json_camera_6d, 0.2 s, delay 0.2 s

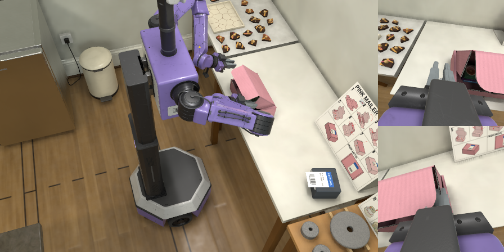R 323 -105 1916, 90 2 44, 24 82 -52, 2. L 233 -331 2052, 82 1 57, 32 82 -47, 15. Base. Camera 1626, -1 -58 -82
{"right": {"position": [0.323, -0.105, 1.916], "rotation": [0.375, -0.575, -0.727, 0.237, 0.817, -0.525], "gripper": 0.002}, "left": {"position": [0.233, -0.331, 2.052], "rotation": [0.472, -0.566, -0.676, 0.318, 0.824, -0.469], "gripper": 0.015}, "base": [0.000, 0.000, 0.000]}

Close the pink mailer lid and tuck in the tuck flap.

{"right": {"position": [0.324, -0.105, 1.916], "rotation": [0.366, -0.577, -0.730, 0.235, 0.816, -0.527], "gripper": 0.000}, "left": {"position": [0.289, -0.374, 2.035], "rotation": [0.852, -0.075, -0.519, -0.016, 0.986, -0.168], "gripper": 0.048}, "base": [0.000, 0.000, 0.000]}
